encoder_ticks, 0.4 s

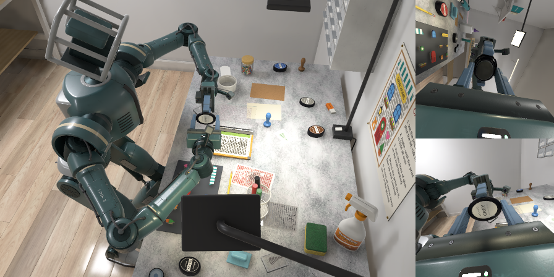R joints 66 48 -67 111 -26 40 -73, 400 3 231, -13 99 -1, 99 13 -1, 69. L joints 87 60 -93 124 8 19 -14, 398 19 232, 13 -99 0, -1 0 100, 46. Torso joints 271. Base. Camera 590 -864 1086, -14 67 -73, 98 19 -2
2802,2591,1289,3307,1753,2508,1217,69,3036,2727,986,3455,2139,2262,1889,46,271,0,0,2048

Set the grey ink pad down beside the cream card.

2803,2591,1289,3307,1751,2508,1215,62,3032,2727,989,3455,2140,2262,1886,36,271,0,0,2048
